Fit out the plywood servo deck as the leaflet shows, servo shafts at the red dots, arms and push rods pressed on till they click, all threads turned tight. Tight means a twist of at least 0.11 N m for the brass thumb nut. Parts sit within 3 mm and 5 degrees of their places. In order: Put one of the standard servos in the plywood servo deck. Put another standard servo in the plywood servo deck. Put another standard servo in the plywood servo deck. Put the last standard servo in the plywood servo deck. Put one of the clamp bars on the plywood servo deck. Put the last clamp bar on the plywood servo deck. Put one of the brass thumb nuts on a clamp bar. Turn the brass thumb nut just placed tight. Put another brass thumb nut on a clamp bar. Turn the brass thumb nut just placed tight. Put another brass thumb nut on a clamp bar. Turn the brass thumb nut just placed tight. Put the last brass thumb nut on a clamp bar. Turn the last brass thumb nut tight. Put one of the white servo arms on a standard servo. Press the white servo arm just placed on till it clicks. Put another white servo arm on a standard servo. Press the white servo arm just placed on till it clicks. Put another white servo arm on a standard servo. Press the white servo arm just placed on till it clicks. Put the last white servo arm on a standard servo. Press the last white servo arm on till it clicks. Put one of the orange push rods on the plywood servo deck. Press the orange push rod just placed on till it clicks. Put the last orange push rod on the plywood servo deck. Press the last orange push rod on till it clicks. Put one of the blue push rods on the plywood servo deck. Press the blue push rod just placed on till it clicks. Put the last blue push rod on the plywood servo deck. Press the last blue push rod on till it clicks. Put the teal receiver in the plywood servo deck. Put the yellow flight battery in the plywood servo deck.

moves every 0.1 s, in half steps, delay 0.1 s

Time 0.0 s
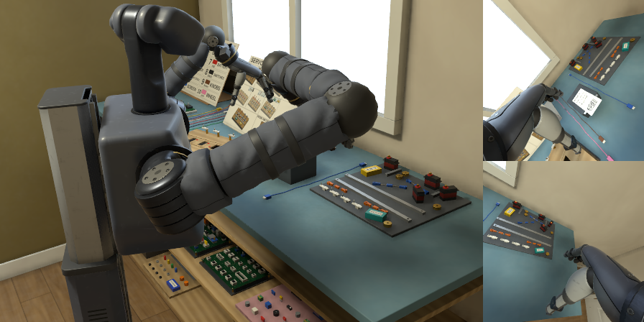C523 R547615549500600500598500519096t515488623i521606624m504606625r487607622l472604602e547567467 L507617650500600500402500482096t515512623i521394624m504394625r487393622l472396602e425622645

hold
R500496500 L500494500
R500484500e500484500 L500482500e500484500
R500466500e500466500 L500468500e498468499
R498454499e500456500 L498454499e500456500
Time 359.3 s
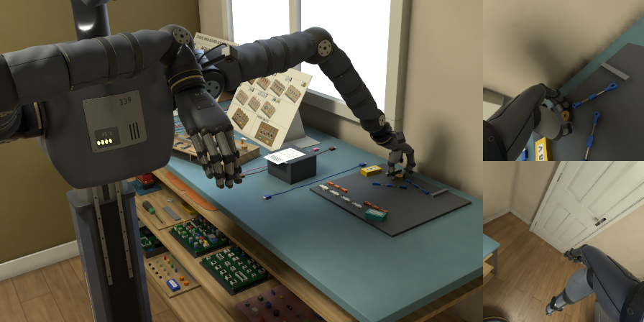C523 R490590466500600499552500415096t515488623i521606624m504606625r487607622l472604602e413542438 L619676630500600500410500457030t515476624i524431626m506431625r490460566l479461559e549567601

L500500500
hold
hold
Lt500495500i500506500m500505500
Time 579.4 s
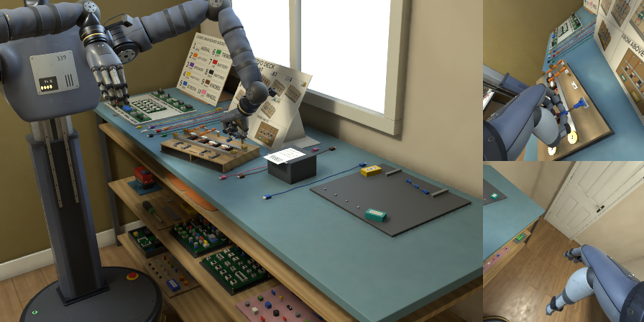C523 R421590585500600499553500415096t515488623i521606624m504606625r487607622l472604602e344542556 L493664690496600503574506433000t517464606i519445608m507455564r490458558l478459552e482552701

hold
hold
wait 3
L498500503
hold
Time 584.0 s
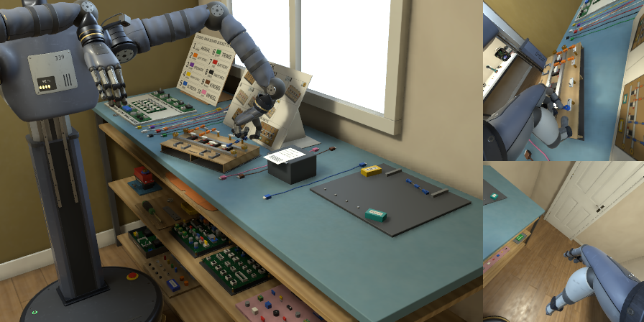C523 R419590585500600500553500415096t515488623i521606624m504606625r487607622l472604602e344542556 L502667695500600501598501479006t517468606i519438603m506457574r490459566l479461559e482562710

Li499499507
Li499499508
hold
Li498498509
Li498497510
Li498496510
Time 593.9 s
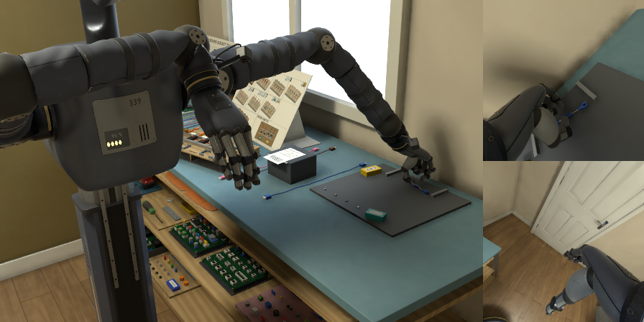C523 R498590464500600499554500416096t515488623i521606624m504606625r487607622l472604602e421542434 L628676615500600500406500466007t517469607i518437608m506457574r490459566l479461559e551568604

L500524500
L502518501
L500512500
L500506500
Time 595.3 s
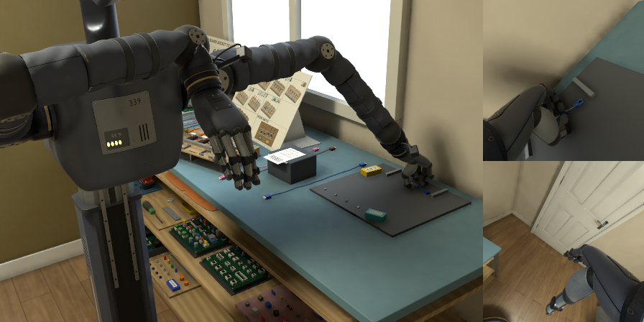C523 R498590464500600499554500416096t515488623i521606624m504606625r487607622l472604602e421542434 L628681616500600500406500466000t517464607i519443608m506457574r490459566l479461559e552573604

Lt500498498i500501499m500500498r500500498l500500498
Li500501499m500500497r500500497
Li500503499m500500497l501500497
Lm500500497r500500497
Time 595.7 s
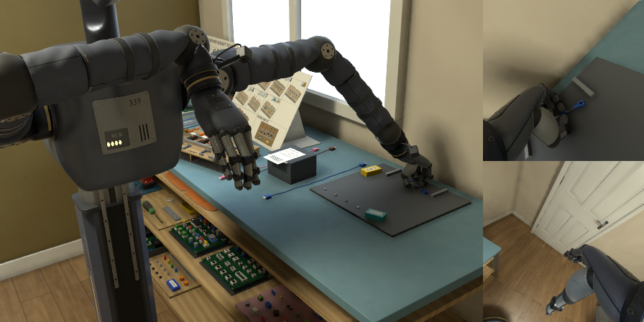C523 R498590464500600499554500416096t515488623i521606624m504606625r487607622l472604602e421542434 L628681615500600500406500466000t517465606i519444607m506456573r490459565l479461558e552574604

Lt501497499i501503499m500500497r500500497l501500498
Lm500500497l500500498
Lm500500497r500500497l500500498
L500498500i500503499m500500497l500500498
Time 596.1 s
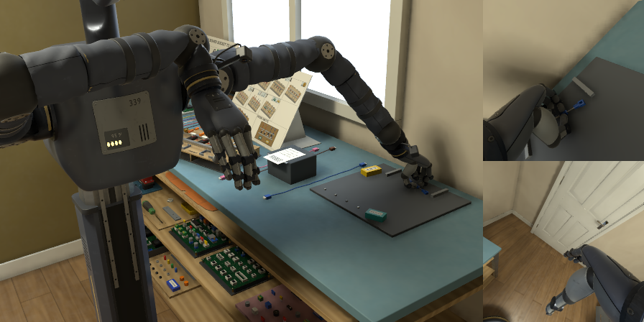C523 R498590464500600499554500416096t515488623i521606624m504606625r487607622l472604602e421542434 L628681615500600500406500466000t518464605i519445607m506456569r490460561l479460555e552574604

L500492500m500500497r500499498l500499498
L500482500
L500468500
L500454500t500497499i501504498m500499499r500499499l500499499
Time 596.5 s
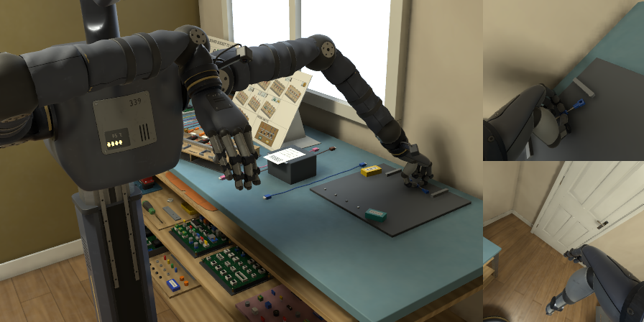C523 R498590464500600499554500416096t515488623i521606624m504606625r487607622l472604602e421542434 L628679615500600500406500466000t518464606i519445607m506456565r490459559l479460553e552572604

L497440498
L494430494500502500500
L486424484500508500500
L473420472500516500500
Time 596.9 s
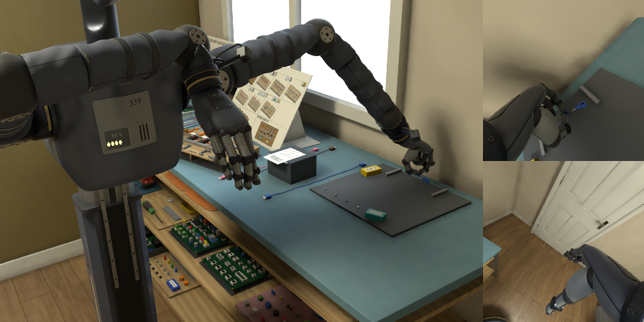C523 R498590464500600499554500416096t515488623i521606624m504606625r487607622l472604602e421542434 L628668615500600500406500467000t518464606i519445607m506455564r490458558l478459552e551560603

L459418459498524499500
L446420446498530499500
L437420438498534499500
L434420435498538499500
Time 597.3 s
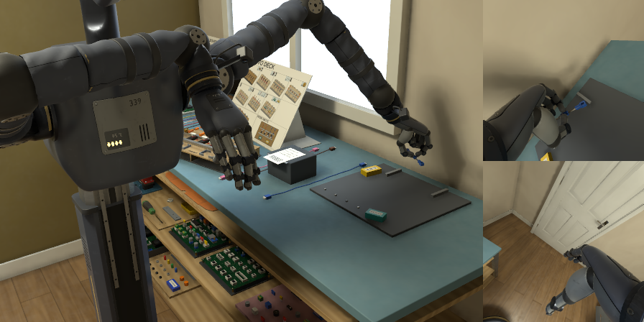C523 R498590464500600499554500416096t515488623i521606624m504606625r487607622l472604602e421542434 L620650607501600500402501483000t518464606i519445607m506455564r490458558l478459552e542543607

L440426438498536499500
L447434445498532499500
L460448455498526499500
L472464469497518501500
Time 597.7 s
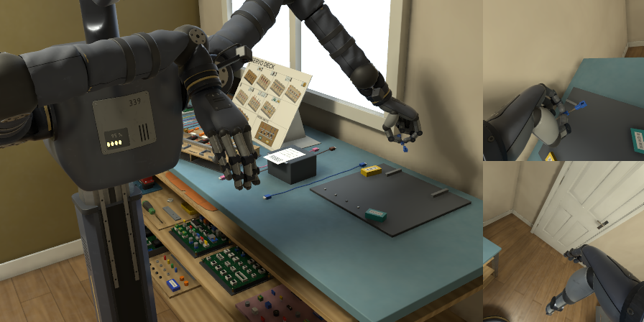C523 R498590464500600499554500416096t515488623i521606624m504606625r487607622l472604602e421542434 L608634594503600499400503508000t518464606i519445607m506455564r490458558l478459552e530529610

L484482481499510502500
L494494491
L499500497500502500500
hold
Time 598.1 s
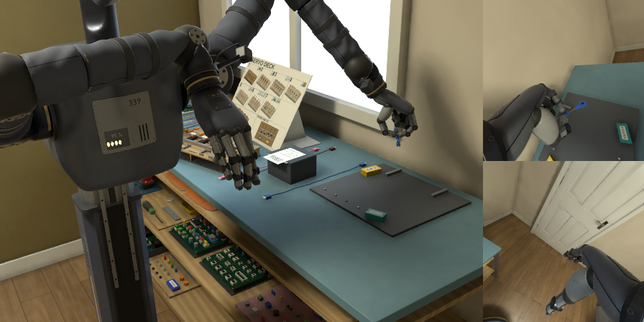C523 R498590464500600499554500416096t515488623i521606624m504606625r487607622l472604602e421542434 L603629589503600498401503516000t518464606i519445607m506455564r490458558l478459552e526523608

hold
B499500500
B494500500
B487500500
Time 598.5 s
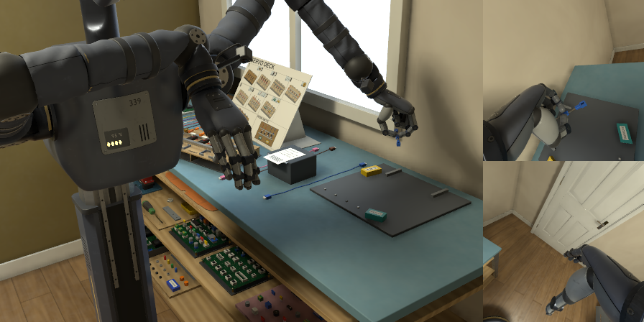C523 R498590464500600499554500416096t515488623i521606624m504606625r487607622l472604602e421542434 L604629589503600498401503517000t518464606i519445607m506455564r490458558l478459552e526524608

B480500500
B473500499
B466500499
L498498503 B460500499
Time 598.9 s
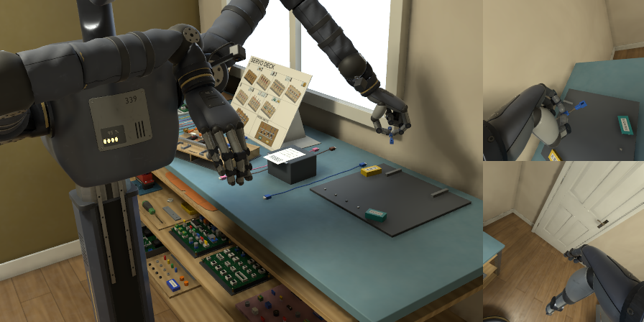C523 R493590471500600500554500416096t515488623i521606624m504606625r487607622l472604602e417542441 L600629596503600498401503517000t518464606i519445607m506455564r490458558l478459552e522524615

B455500499
B449500499
B444500499
B440500499
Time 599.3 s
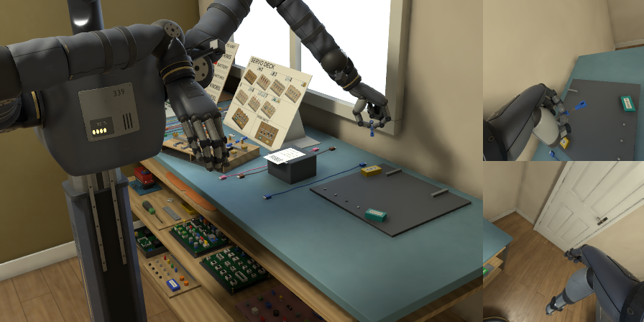C523 R483590486500600500553500415096t515488623i521606624m504606625r487607622l472604602e406542457 L590629611503600498401503517000t518464606i519445607m506455564r490458558l478459552e512523631

B436500499
B432500499
B430500498
B428500498
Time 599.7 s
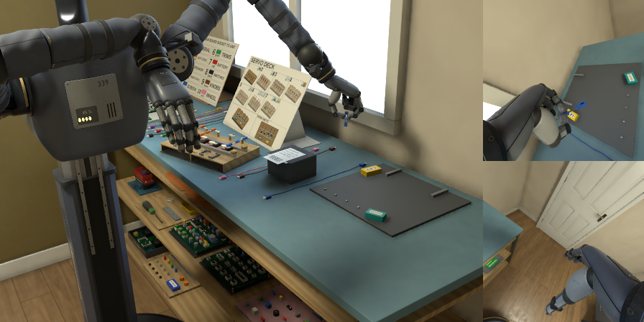C523 R468590510500600500553500415096t515488623i521606624m504606625r487607622l472604602e391542480 L575629634503600498402503517000t518464606i519445607m506455564r490458558l478459552e498523653

B427500498
B426500499
B427500499
B427500499
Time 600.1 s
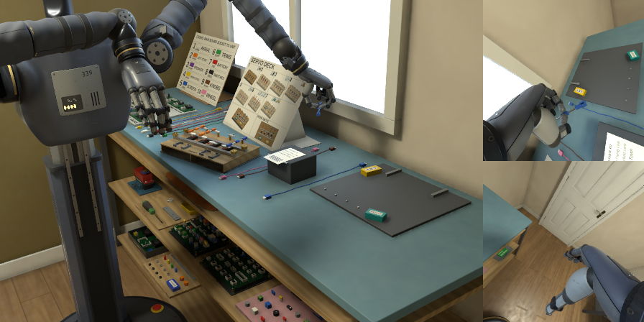C523 R451590536500600499553500415096t515488623i521606624m504606625r487607622l472604602e374542507 L559629660503600498402503518000t518464606i519445607m506455564r490458558l478459552e481524680

B429500498
B431500498
B434500498
B437500499
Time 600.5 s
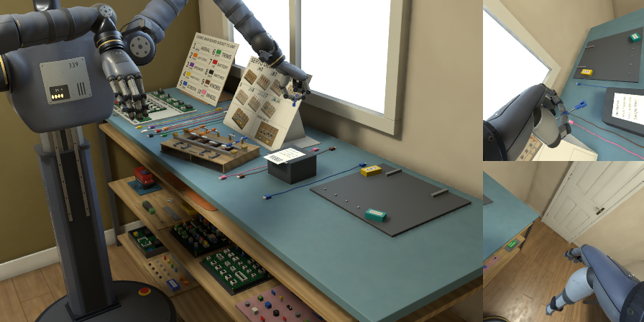C523 R435590562500600499553500415096t515488623i521606624m504606625r487607622l472604602e358542533 L543629686503600498402503518000t518464606i519445607m506455564r490458558l478459552e465524705

B441500499
B445500499
B450500499
B456500499
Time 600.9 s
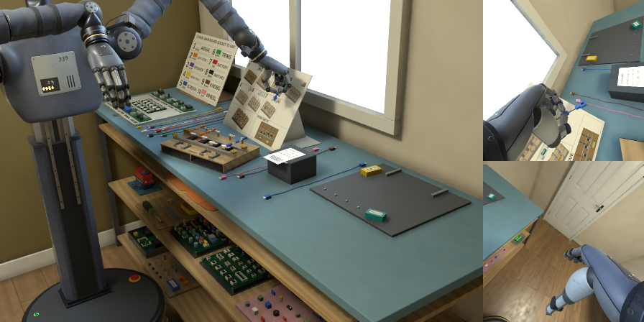C523 R421590584500600499552500415096t515488623i521606624m504606625r487607622l472604602e344542555 L529629707503600498402503518000t518464606i519445607m506455564r490458558l478459552e452524727

B462500499
B468500499
B475500500
B482500500
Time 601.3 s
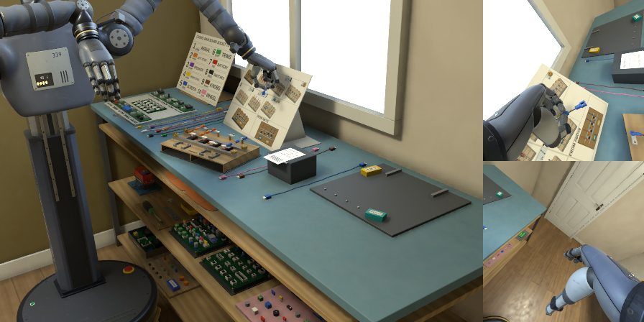C523 R412590598500600499552499415096t515488623i521606624m504606625r487607622l472604602e335542569 L520629721503600498402504519000t518464606i519445607m506455564r490458558l478459552e444524741

B488500500
hold
hold
hold
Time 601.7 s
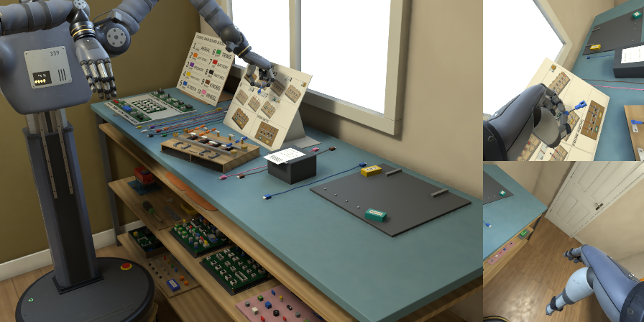C523 R409590603500600499552499415096t515488623i521606624m504606625r487607622l472604602e332542574 L518629726503600498402504519000t518464606i519445607m506455564r490458558l478459552e441524746

hold
hold
hold
L491506499500502500500
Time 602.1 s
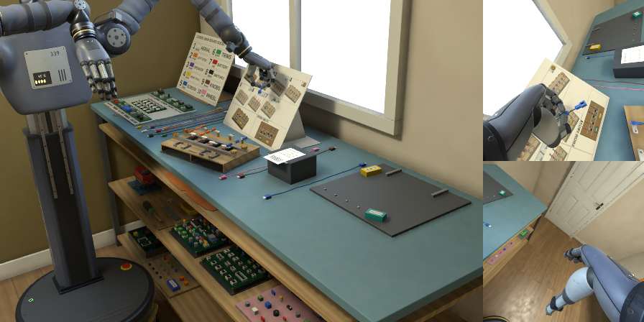C523 R409590602500600499552500415096t515488623i521606624m504606625r487607622l472604602e332542574 L518629725503600498402503519000t518464606i519445607m506455564r490458558l478459552e441524746

L483514494500506500500
L465528484500514500500
L449540472498522499500
L433554457499528497500
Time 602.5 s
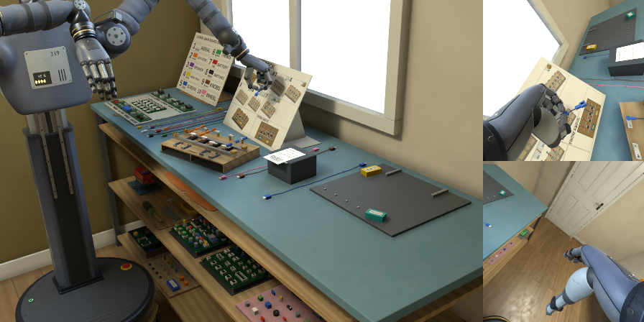C523 R409590602500600500552500415096t515488623i521606624m504606625r487607622l472604602e332542574 L514632724503600498403503524000t518464606i519445607m506455564r490458558l478459552e439527751

L424564444501534498500
L417570436501538498500
L417570436500540500500
L425568443500536500500
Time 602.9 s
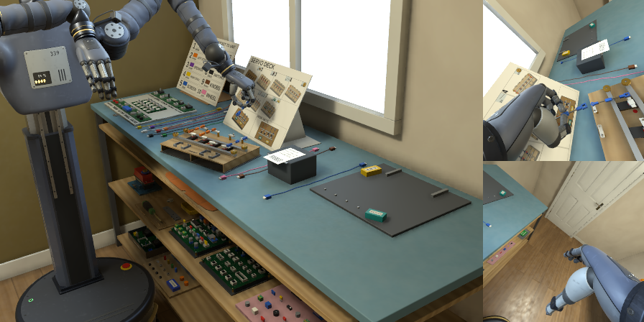C523 R409590603500600499552500415096t515488623i521606624m504606625r487607622l472604602e332542574 L498646713504600497411505546000t518464606i519445607m506455564r490458558l478459552e434542765

L437564453501530498500
L455554466501520498500
L470544480500512500500
L485530491499506502500
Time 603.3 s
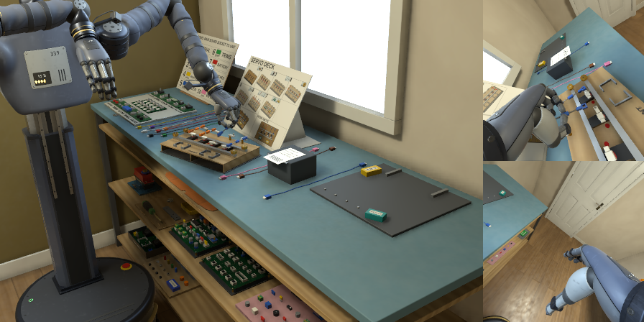C523 R409590602500600499552500415096t515488623i521606624m504606625r487607622l472604602e332542574 L485659703504600497424506565000t518464606i519446607m506455564r490458558l478459552e435557770

L495518497
L497508498
L498502499500500500500
hold
